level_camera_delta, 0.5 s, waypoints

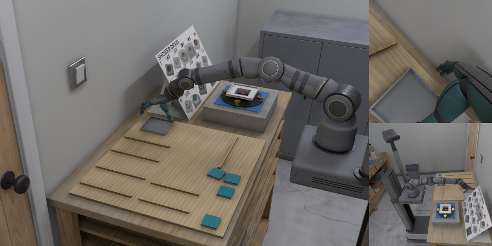R -93 894 1573, -4 100 1, -93 -4 36, 81, tips 13 -26 93, 18 105 94, 4 106 95. Base. Camera 947, 1 50 86, 100 -2 0

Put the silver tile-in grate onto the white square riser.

R500531501t500500500i500500500m500500500 B500500500
